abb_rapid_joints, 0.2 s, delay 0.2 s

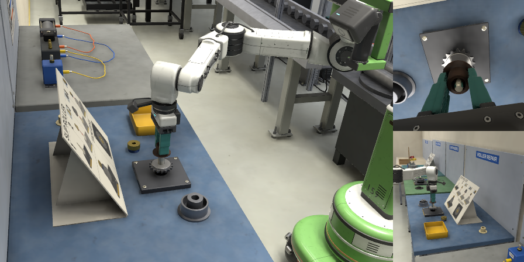R joints 32 90 -94 86 90 -86 -125, 940 42 109, 0 -1 -100, -1 -100 1, 33. Torso joints 411. Base. Camera 1286 1124 816, -33 -80 -49, -94 34 8
MoveAbsJ [31.9,89.7,-94.2,86.3,89.6,-86.0,-124.8], vmax, fine, tool0;
g_MoveTo 32.8;
Set_torso [411.1];
Set_base [0.0,0.0,0.0];

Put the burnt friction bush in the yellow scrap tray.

MoveAbsJ [36.5,94.8,-90.1,87.9,94.9,-90.1,-127.1], vmax, fine, tool0;
g_MoveTo 0.3;
